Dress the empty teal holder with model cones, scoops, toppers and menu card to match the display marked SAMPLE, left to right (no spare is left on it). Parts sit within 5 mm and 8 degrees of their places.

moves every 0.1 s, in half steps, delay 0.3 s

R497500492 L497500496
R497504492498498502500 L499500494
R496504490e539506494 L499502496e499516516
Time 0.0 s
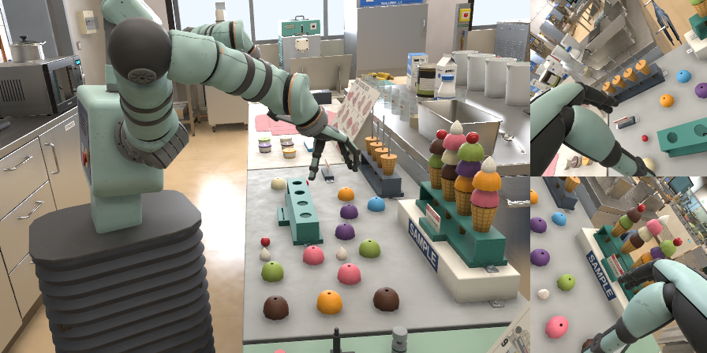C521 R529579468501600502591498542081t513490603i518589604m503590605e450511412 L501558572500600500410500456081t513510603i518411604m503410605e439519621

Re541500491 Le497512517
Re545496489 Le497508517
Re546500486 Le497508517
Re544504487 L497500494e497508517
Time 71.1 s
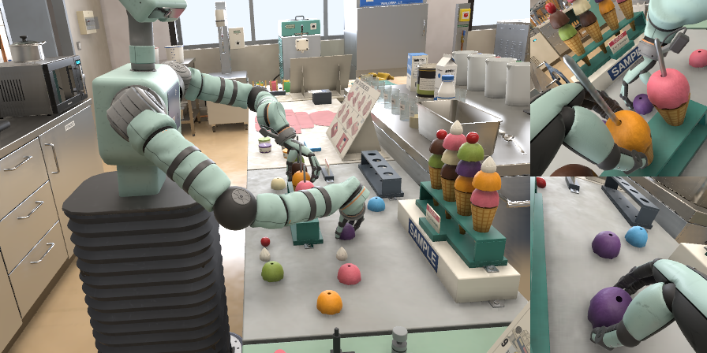C521 R545643520473593526570500571049t513508604i518569605m503570605e477593460 L519612544490594467404500528051t513493605i518430606m503431605e490572639

Rt501516498i500491498m501496499 L498414502500498500500e518440501
Ri499492499 L496394501e520422499
Ri499491499m500494499 L496388501
L496388503
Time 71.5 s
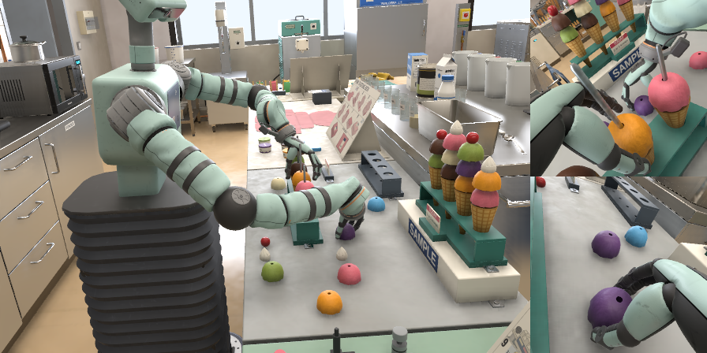C521 R545643520473593526570500571047t513509604i518568605m503569605e476593460 L519608544491594467404500528064t513499605i518423606m503423606e491569639

R498490500i500490499 L496392511t500499500
R498458502500498500500 L492410536500504500500
R495422505 L486438567498506500500
R488402512500492500500 L482480590498508500500
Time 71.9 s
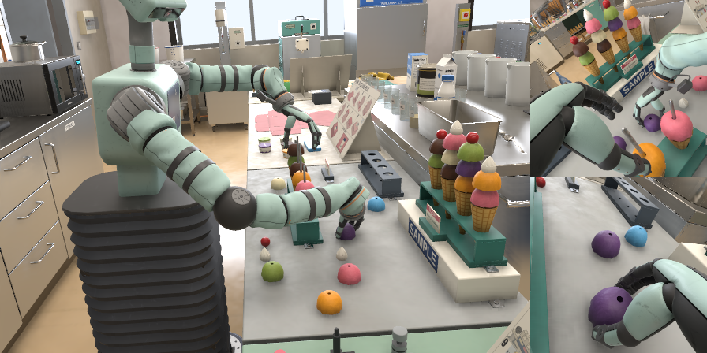C521 R545643520473593526570500571046t513510604i518568605m503569605e476593460 L519585544491594467404500527065t513500605i518422606m503423605e494552639

R483394523500486500500 L480516601498510502500
R476394530500480500500 L480534604500512502500
R471396535500476502500 L480540604500510502500
R468396540500474502500 L480542602498510502500
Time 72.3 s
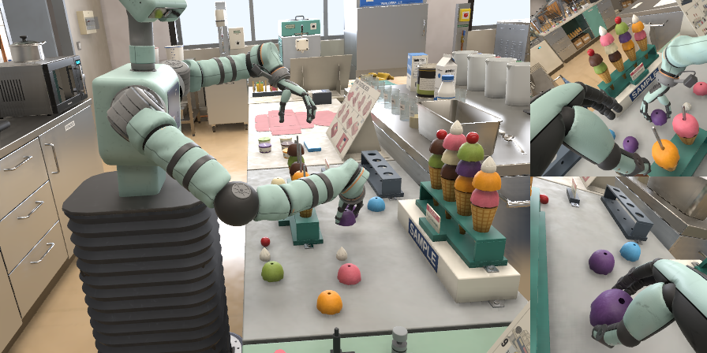C521 R544630521473593525568500573044t513511604i518566605m503569605e478588456 L516572556490594467405501531064t513499605i518422606m503423605e488544652

R468398538500474500500 L480540601498510502500
R468398538502472502500 L480540601500510502500
R468398540502472502500 L480540601500510502500
R468396540500472502500 L479544599500510500500
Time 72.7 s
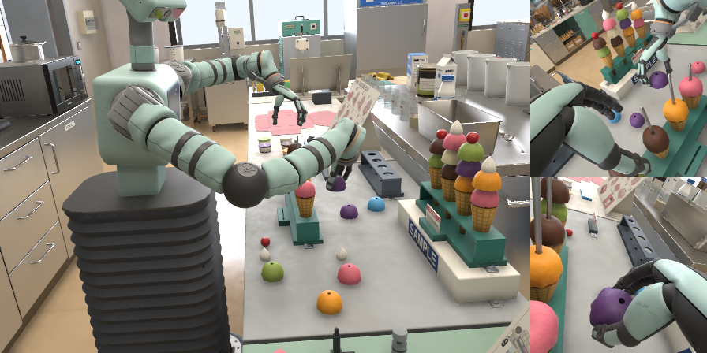C521 R539607528469593520555500583044t513511604i518566605m503569605e484577455 L512580579487593466408501538064t513499605i518422606m503423605e470548672

R468402538500474502500 L480552592500510500500
R473434531500478500500 L484566579500508502500
R479468524500482500500 L486580565500506502500
R488488512 L491592542
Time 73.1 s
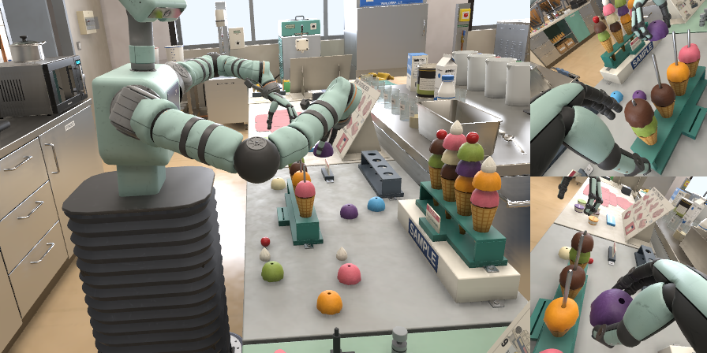C521 R532586536465593514537500593044t513511604i518566605m503569605e490565458 L507589601484593467411501545064t513499605i518422606m503423605e447544684

L494600523502502500500
L495602509
L496600501
R498496498 L498580498
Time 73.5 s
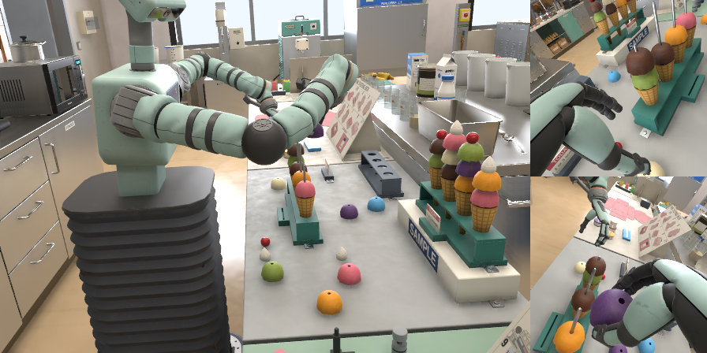C521 R527577542464593509525501597044t513511604i518566605m503569605e494560463 L504607615481592466413500549064t513499605i518422606m503423605e438546686

L498554498
L496526499
Rt501514498i499492499 L498506498
hold
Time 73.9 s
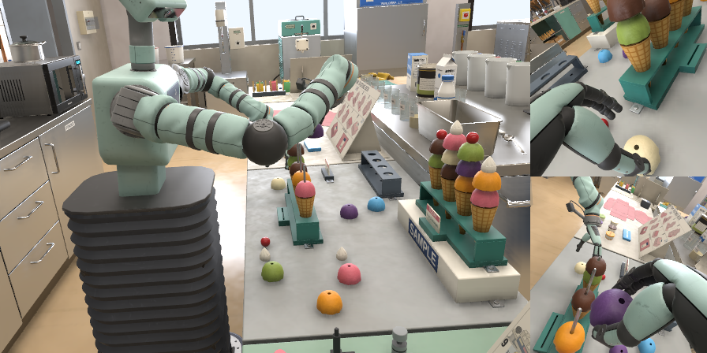C521 R527577542464593509525500597044t513511604i518566605m503569605e494560463 L504628617481592467413500549064t513499605i518422606m503423605e440560685

hold
hold
hold
R497498496
hold
